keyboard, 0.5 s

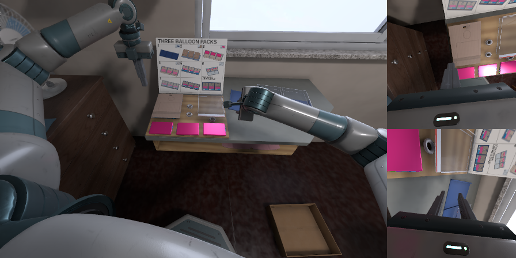R 225 461 528, 11 71 70, 10 -71 70, 42. L -223 359 576, 0 100 0, 100 0 -4, 0. Base. Head 18 50. Camera 544, 0 77 64, 100 0 0

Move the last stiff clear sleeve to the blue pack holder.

R> a111 r4 s30 q4
